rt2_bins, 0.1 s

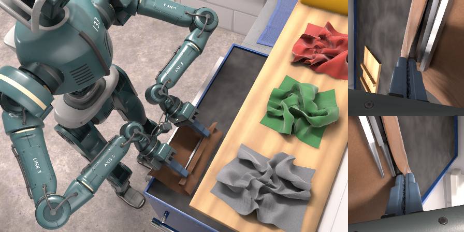R 477 -124 427, 79 -2 -61, 61 0 79, 2. L 473 31 426, 79 1 -61, -61 1 -79, 2. Base. Camera 736 -403 1417, -34 39 -86, 86 49 -12

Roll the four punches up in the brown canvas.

0 128 128 129 128 128 130 223 128 128 128 128 128 128 222 128 128 128
